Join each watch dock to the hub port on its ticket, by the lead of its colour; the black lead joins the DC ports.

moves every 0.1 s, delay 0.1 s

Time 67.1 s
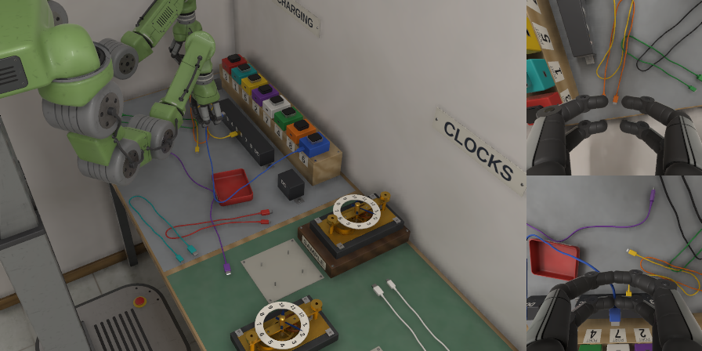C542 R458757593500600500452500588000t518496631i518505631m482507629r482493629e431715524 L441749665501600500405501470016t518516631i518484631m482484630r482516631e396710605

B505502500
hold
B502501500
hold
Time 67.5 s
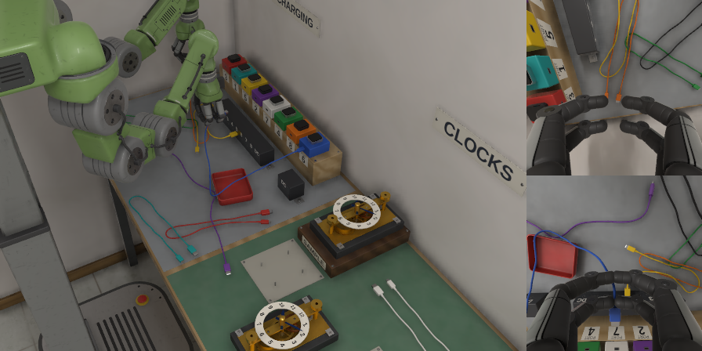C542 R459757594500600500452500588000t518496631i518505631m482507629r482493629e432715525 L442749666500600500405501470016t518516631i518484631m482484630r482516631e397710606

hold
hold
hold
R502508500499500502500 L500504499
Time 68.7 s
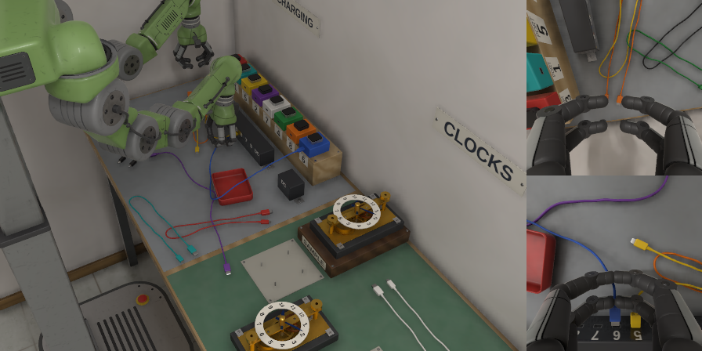C542 R465783598488599491452502588000t518496631i518505631m482507629r482493629e440715534 L442754667500600500405500470016t518516631i518484631m482484630r482516631e398712607

R500504499
hold
hold
hold
R502498501502500499500
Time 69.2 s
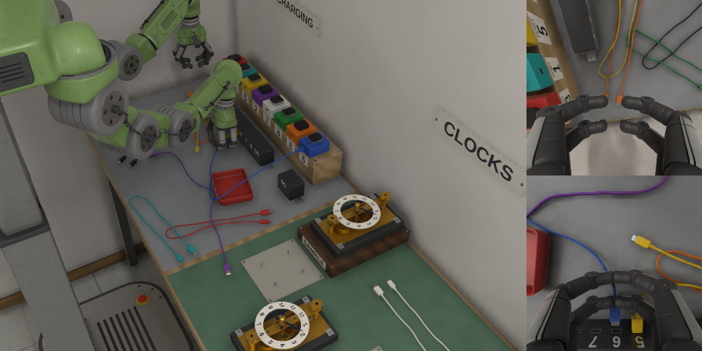C542 R465785598488599491452502588000t518496631i518505631m482507629r482493629e440715534 L442754667500600500405500470016t518516631i518484631m482484630r482516631e398712607

R505498503
R505499502502500499500
R504501501
R502502500
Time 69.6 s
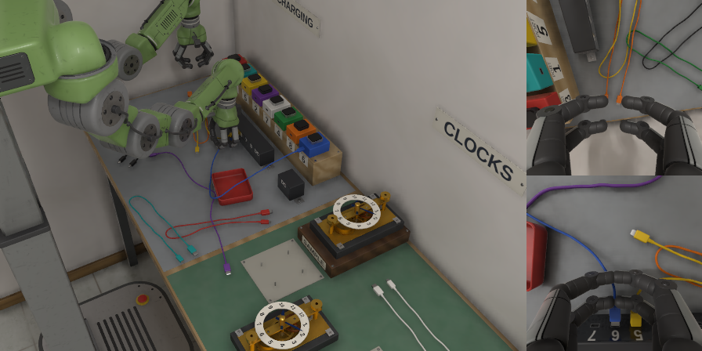C542 R467785600489599494452500588000t518496631i518505631m482507629r482493629e441715534 L442754667500600500405500470016t518516631i518484631m482484630r482516631e398712607

R502502500500500500500
R502502500
R502501500
R502500500
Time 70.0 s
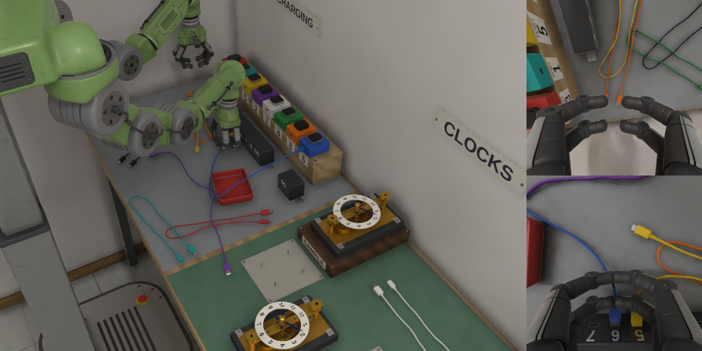C542 R468786600489599494452500588000t518496631i518505631m482507629r482493629e441714535 L442754667500600500405500470016t518516631i518484631m482484630r482516631e398712607

R503498500
R505497501
R507497503
R508496503
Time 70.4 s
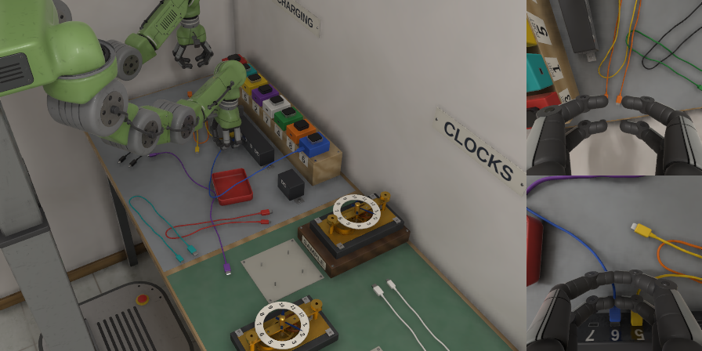C542 R468786601489599494452500588000t518496631i518505631m482507629r482493630e442712536 L442754666500600500405500470016t518516631i518484631m482484630r482516631e398712607

R510496504
R510496504
R511495504
hold
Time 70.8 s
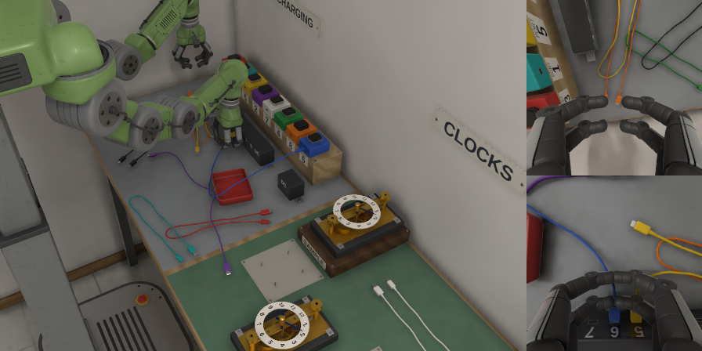C542 R470785601489599493452500588000t518496631i518505631m482507630r482493630e444710538 L442754666500600500405500470016t518516631i518484631m482484630r482516631e398712607

Rr500532469
hold
hold
R508496503 L501500499
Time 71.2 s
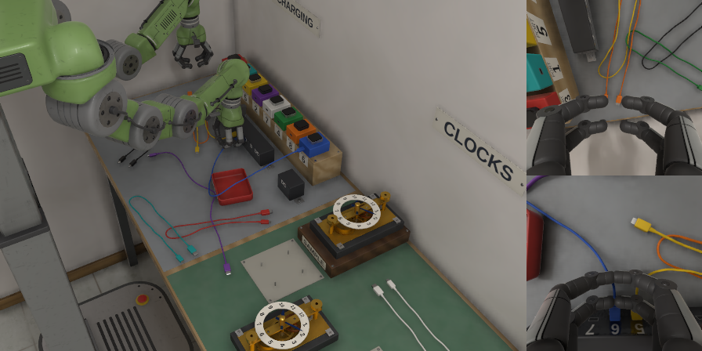C542 R470786602488599493452500588000t518496631i518505631m482507630r482493630e444710538 L442754666500600500405500470016t518516631i518484631m482484630r482516631e398712607

R509495504
R510495504
hold
hold
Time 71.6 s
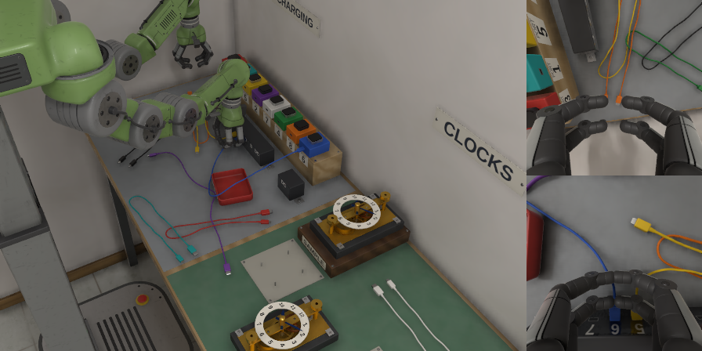C542 R470786602488599493452500588000t518496631i518505631m482507630r482493630e444710538 L442754666500600500405500470016t518516631i518484631m482484630r482516631e398712607

R505497501501500499500t500521481i500468468m500471473r500530473 L502508502499500500500
R500498499501500500500t500509490i500482484m500483486r500517486 L504518503497500499500
R499499498t500494499i500503497m500501498r500499498 L505531505495499498500
R499497498t500489501i500512500m500509501r500491501 L505538506494499498500
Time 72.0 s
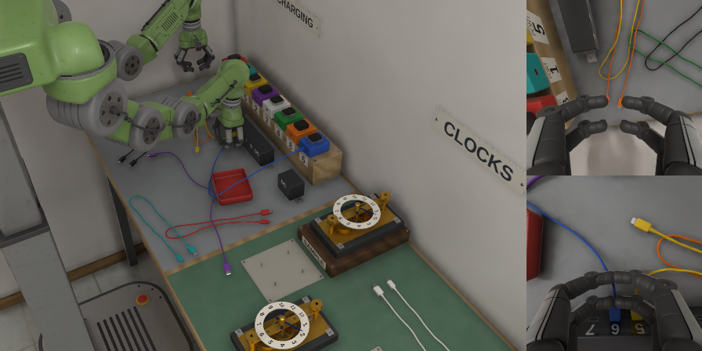C542 R470786602488599494452500588000t518494629i518504630m482508630r482493630e443711537 L444762668501600496405500470016t518516631i518484631m482484630r482516631e399714609

R496490497t500490501m500510501r500490501 L504540506494500498500
R492480494m500510502r500490502 L504537506494500497500
R493468490i500504500m500504501r500496501 L502529504496500497500
R497459485m500501500 L501518502498500498500
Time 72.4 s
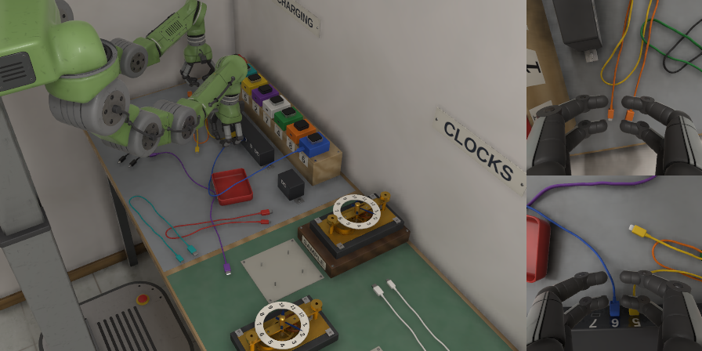C542 R468778600488599494452499588016t518484630i518516631m482518631r482483631e441714533 L446778671504599486405499470016t518516631i518484631m482484630r482516631e400715615

R506463469m500499500r500501500 L501509500499500499500
R516475452500500499500
R522486443m500499500
R523491441500500499500m500499500
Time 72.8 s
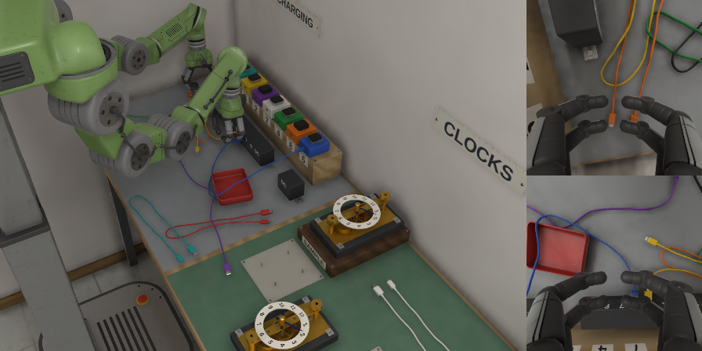C542 R473766583490599496452499588017t518484630i518516630m482517631r482484631e440718520 L446780671504599485405499470016t518516631i518484631m482484630r482516631e400714616

R524493440
R524494440499500498500e496495464 Le501500501
R524494441499500498500e495492466 Le501501501
R524494441500500499500e495494469 L499499499e501501501
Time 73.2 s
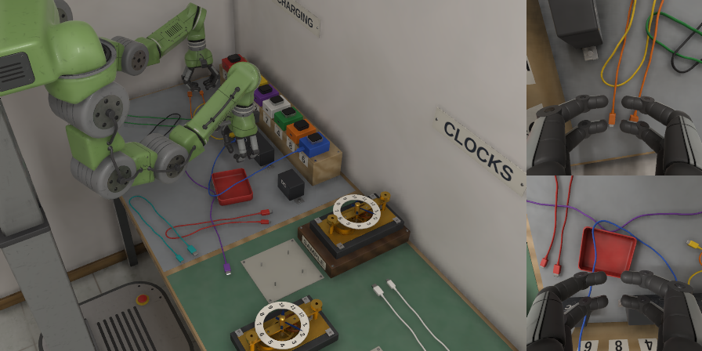C542 R484763558492600497452499588017t518484630i518516630m482516631r482484631e437718504 L446780671504599485405500470016t518516631i518484631m482484630r482516631e400714616

R525494440500500499500
R525494439500499498500e495492474 Le501500501
R525495440
R524495440499500498500
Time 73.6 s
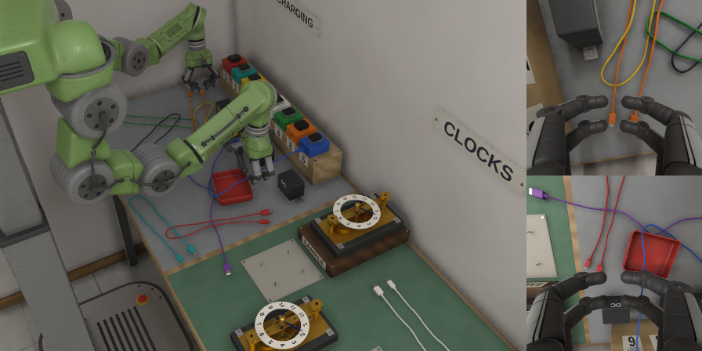C542 R494761533494600498451498587017t518484630i518516630m482516631r482484631e435715492 L446780671504599485405500470016t518516631i518484631m482484630r482516631e400715616

R524494440500500498500
R524494440500500498500
R524494440
R525494440500500498500
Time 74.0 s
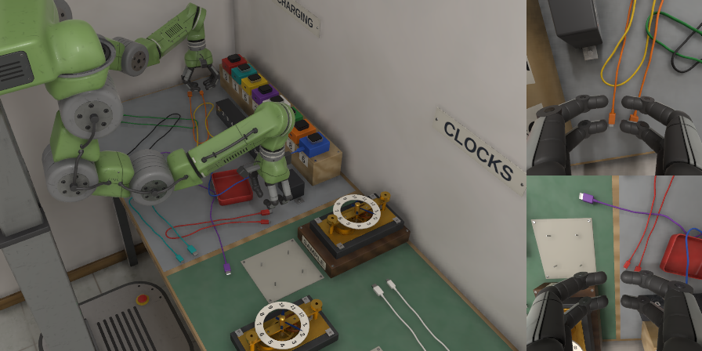C542 R504758508496600499452499588017t518484630i518516630m482516631r482484631e435714486 L446780671504599485405500470016t518516631i518484631m482484630r482516631e400715616

R525494440
R524494441500500498500
R521494446
R518495453500500498500
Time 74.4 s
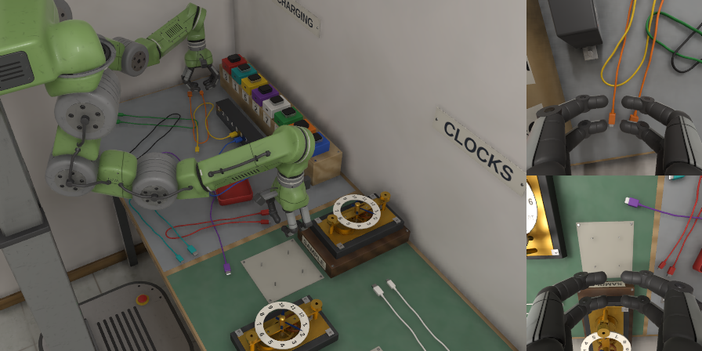C542 R514756484498600501452499588017t518484630i518516630m482516631r482484631e440712480 L446780671504599485405500470016t518516631i518484631m482484630r482516631e400715616

R514496465
R509497477
R504499488
hold
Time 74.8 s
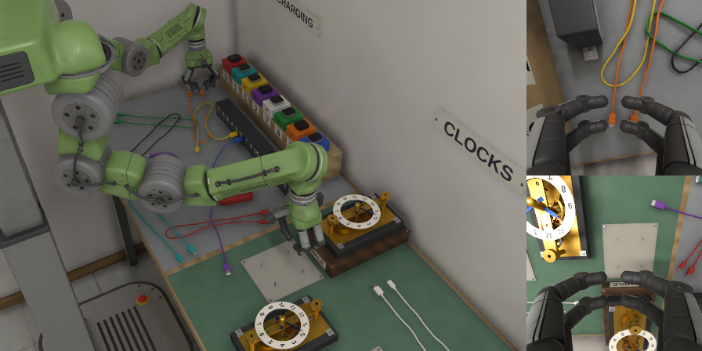C542 R519755473500600501452499588017t518484630i518516630m482516631r482484631e444710477 L446780671504599485405500470016t518516631i518484631m482484630r482516631e400715616

hold
hold
R499499499
L499500499
L499503499
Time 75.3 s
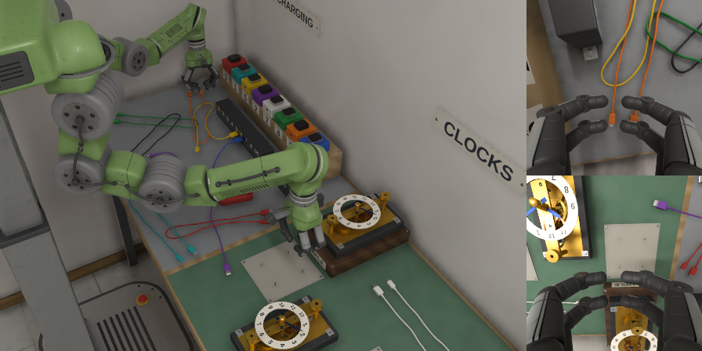C542 R519755473500600501452499587017t518484630i518516630m482516631r482484631e444710477 L446780671504599485405500470016t518516631i518484631m482484630r482516631e400715616

L500507499500501500500
L500512498500502500500
L500516498500503499500
L500517499500503499500
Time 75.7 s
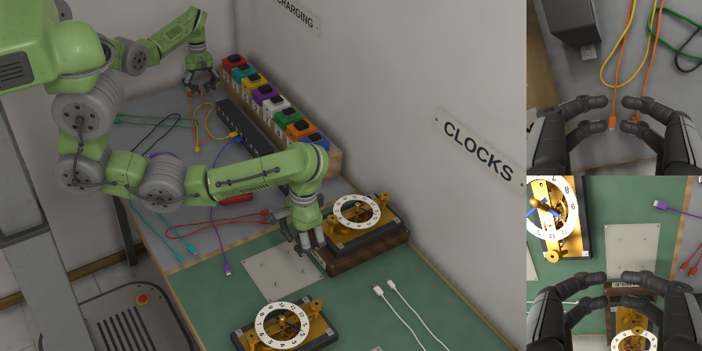C542 R519755473500600501452499588017t518484630i518516630m482516631r482484631e444710477 L446785671504599485404499472016t518516631i518484631m482484630r482516631e401715616

L499516499500503500500
L499510499
L499505498501501500500
L500502499
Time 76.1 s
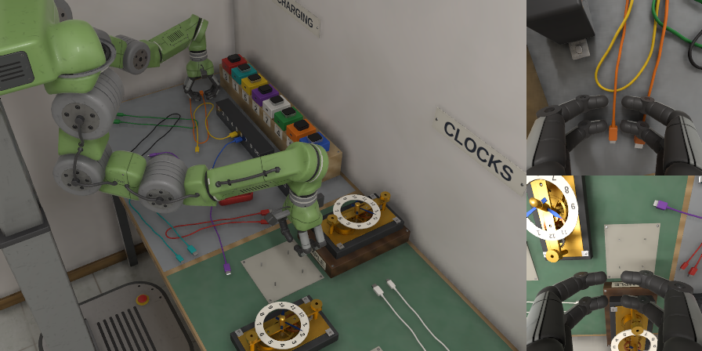C542 R519755473500600501452499588017t518484630i518516630m482516631r482484631e444710477 L446791671503599485403499475016t518516631i518484631m482484630r482516631e401715617

hold
hold
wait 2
Lr500501500
L499500500
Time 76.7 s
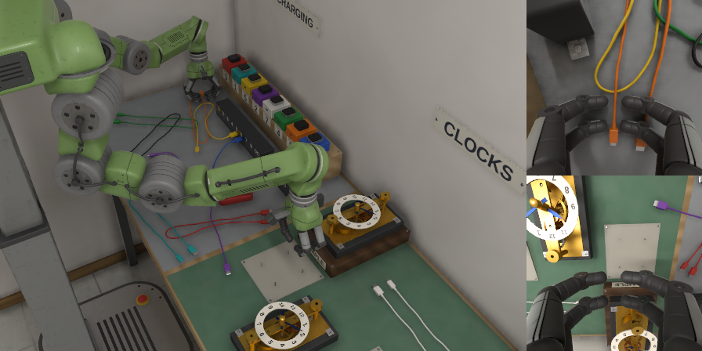C542 R519755473500600501452499588017t518484630i518516630m482516631r482484631e444710477 L447791671503599485403500475016t518516631i518484631m482484630r482516630e402714617

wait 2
Lm500500501
Lr500500501
Lt500495500i500505500m500504501r500496501
L498500499
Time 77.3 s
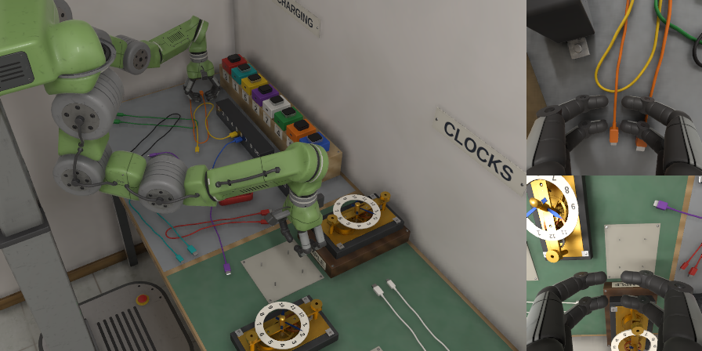C542 R519755473500600501452499588017t518484630i518516630m482516631r482484631e444710477 L447791671503599485403500475014t518515631i518485631m482484631r482516631e402714617

L498500499t500495500i500505500m500505500r500495500
Lt500497500i500505500m500505500r500495500
Lt500497500i500505500m500505500r500495500
Lt500497500i500505500m500505500r500495500
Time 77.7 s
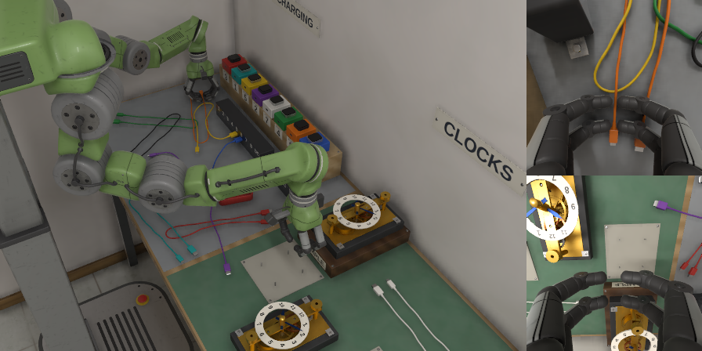C542 R519755473500600501452499588017t518484630i518516630m482516631r482484631e444710477 L446791671503599485403500475002t518510631i518491631m482490631r482510631e401714617

Lt500496500i500505500m500505500r500495500
Lt500496500i500504500m500501500r500500499
Lt500496500i500506500m500499500r500500499
Lt500495500i500506499
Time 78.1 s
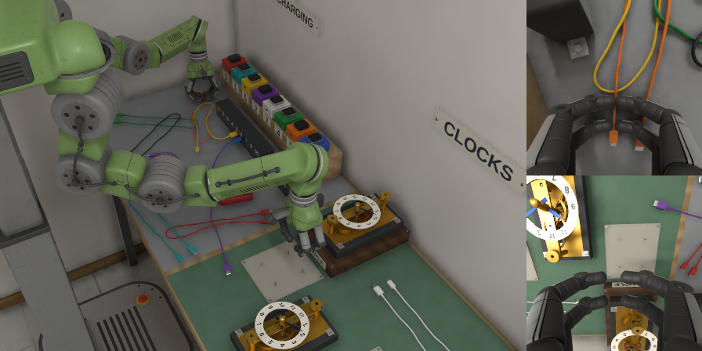C542 R519755473500600501452499588017t518484630i518516630m482516631r482484631e444710477 L446791671503599485403500475000t518507632i518494632m482491631r482509631e401714617

Lt500494499
Lt500490492i500516488m500514492r500486492
Lt500481483i500529473m500527479r500473480
Lt500477478i500534465m500531473r500470474
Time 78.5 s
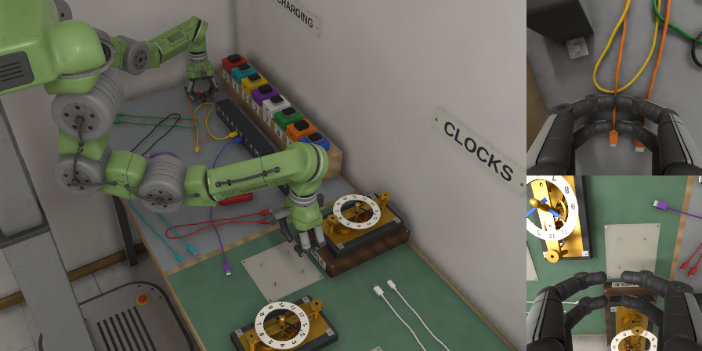C542 R519755473500600501452499588017t518484630i518516630m482516631r482484631e444710477 L446791671504599485403500475000t518506632i518494633m482493630r482507629e401714617

Lt500478479i500533467m500529475r500472476
Lt500480482i500531471m500527479r500474479
Lt500483485i500527477m500523484r500478484
L499500499t500486489i500522483m500518489r500482489
Lt500484487i500526479m500521485r500479486
Lt500481484i500529475m500525481r500476482
L499495499t500479481i500531470m500527477r500473478
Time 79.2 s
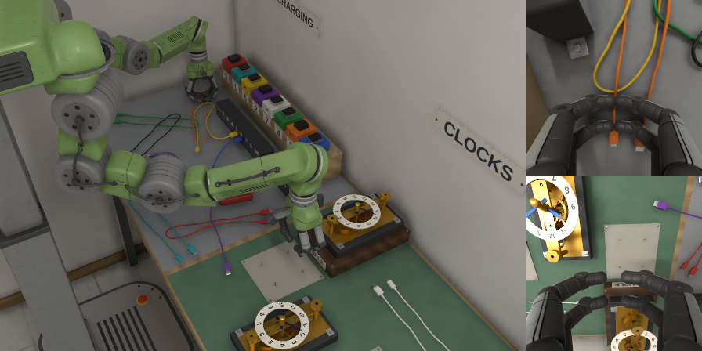C542 R519755473500600501452499588017t518484630i518516630m482516631r482484631e444710477 L446791671504599485403500475000t518506633i518495633m482493630r482508630e401714617

L499486498t500477479i500534466m500530474r500470474
L497474494500502500500r500470475
L493463486501506500500t500480483i500530473m500526480r500474480
L488461472503511500500t500479481i500532470m500528477r500472477
